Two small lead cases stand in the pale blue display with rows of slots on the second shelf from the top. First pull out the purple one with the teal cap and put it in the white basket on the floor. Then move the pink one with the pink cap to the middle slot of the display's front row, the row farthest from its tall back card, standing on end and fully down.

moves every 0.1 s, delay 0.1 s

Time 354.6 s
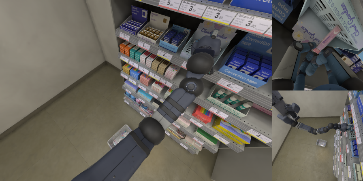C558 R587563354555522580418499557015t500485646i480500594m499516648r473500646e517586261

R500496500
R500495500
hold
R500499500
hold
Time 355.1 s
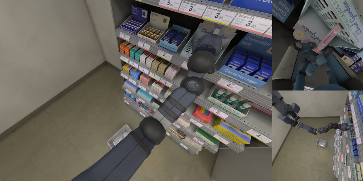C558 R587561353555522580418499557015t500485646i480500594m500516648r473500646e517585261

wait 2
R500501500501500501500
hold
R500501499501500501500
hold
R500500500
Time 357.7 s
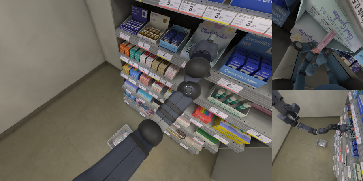C558 R587567353555522581418497557015t500485646i480500594m500516648r473500646e516589260

R500506500
R500506500
R500503500
hold
hold
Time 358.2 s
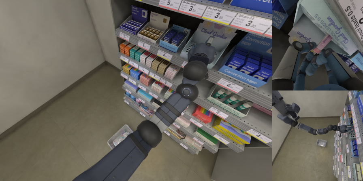C558 R587570353555522581418497557015t500485646i480500594m500516648r473500646e515591260

Rt500492498m500506500
hold
Rt500491498m500506499
Rt500487500m500506499
Rt500491502m500506499
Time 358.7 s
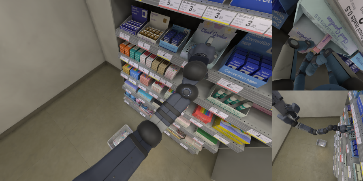C558 R587570353555522581418497557028t500477644i480500594m500521647r473500646e515591260

Rt500495502m500508500
Rm500507500
hold
hold
R495500493
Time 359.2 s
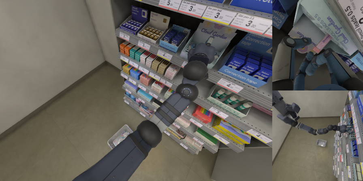C558 R587570353555522581418497557046t500468646i480500594m500530646r473500646e515591260

R489499486
R483498479499501500500
R479494475499502500500
R477490472498503500500
R478488472498504499500
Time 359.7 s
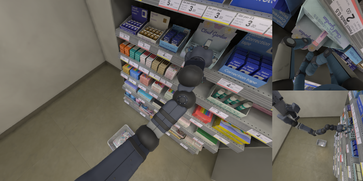C558 R580568345556522580419497558047t500468646i480500594m500531646r473500646e514597256

R481489477498503499500
R485492483498502500500
R493495491
R498498498
hold
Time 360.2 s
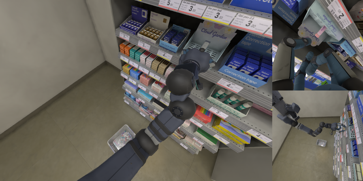C558 R571563334561524576422500562047t500468646i480500594m500531646r473500646e514600254

hold
hold
hold
hold
hold
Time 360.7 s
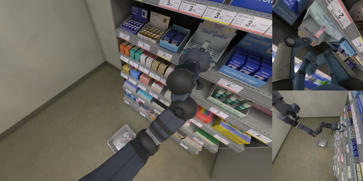C558 R571563334560524576422500562047t500468646i480500594m500531646r473500646e514599254

hold
hold
hold
hold
hold
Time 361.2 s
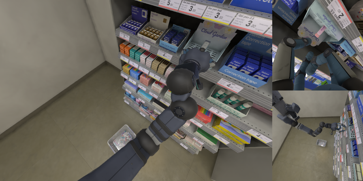C558 R571563334560524576422500562047t500468646i480500594m500531646r473500646e514599254

done
